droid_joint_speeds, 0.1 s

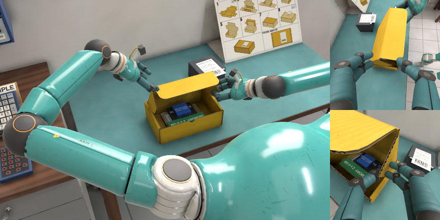R joints 76 76 -65 137 18 -52 153, 525 -113 133, 76 43 -49, 57 -80 18, 3, tips 0 -9 145, 12 16 148, -12 6 147. L joints 112 84 -76 107 125 -55 48, 521 130 258, 18 -64 -75, -98 -13 -12, 50, tips 0 34 146, 12 -33 147, -12 -33 146. Torso joints 411. Base. Camera -316 377 952, 69 -24 -69, -36 -93 -4

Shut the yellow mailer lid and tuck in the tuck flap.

[-0.01, 0.01, 0.00, -0.01, 0.00, 0.03, 0.00, 1.00, 0.000, 0.000, 0.000, 0.000, 0.000, 0.000, 0.000, 0.000, 0.000, 0.02, -0.36, -0.07, 0.27, -0.57, 0.55, 0.53, 0.60, 0.000, 0.000, 0.000, 0.000, 0.000, 0.000, 0.000, 0.000, 0.000, 0.000, 0.000, 0.000, 0.00]
